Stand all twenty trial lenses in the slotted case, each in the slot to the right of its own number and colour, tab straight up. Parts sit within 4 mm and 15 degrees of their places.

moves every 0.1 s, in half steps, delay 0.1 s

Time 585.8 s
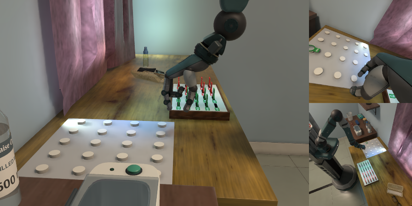C519 R514563422498598478409507540018t515524624i515570625m507544574e560424423

R434500374515446487500
R434500374515446487500
R435504375515448487500
R439518381514452489500
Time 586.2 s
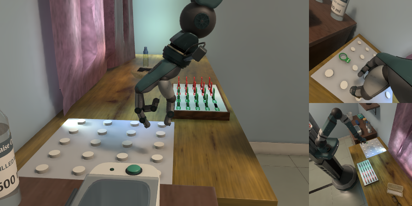C519 R500563397515599492401516502018t515524624i515570625m507544574e558427408

R447532393512458492500
R468542433506476496500
R489546475
R499530497
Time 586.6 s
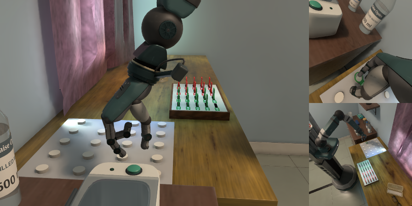C519 R489569377523597507406524475018t515524624i515570625m507544574e552439397

hold
R501500498500500500500
hold
hold
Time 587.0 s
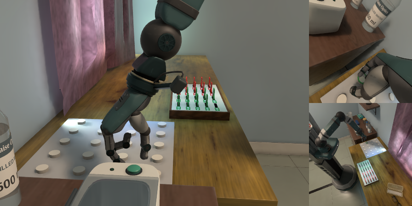C519 R489573376523597507406524475018t515524624i515570625m507544574e551442396

hold
R500502500
Re494498499
Re490494498
Re488494497
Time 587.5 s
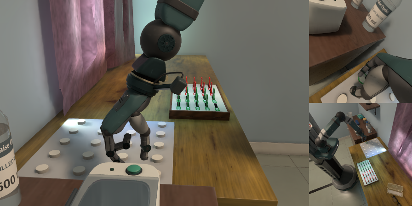C519 R489573376523597507406524475018t515524624i515570625m507544574e550442396

Re490494498
R499500502e492494499
R499498502e494494499
hold
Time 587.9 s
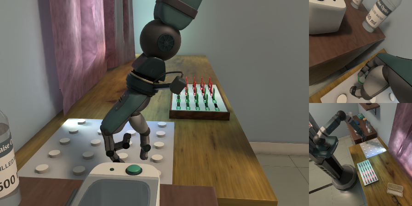C519 R489573376523597507406524475018t515524624i515570625m507544574e548440395

hold
hold
hold
R500502500
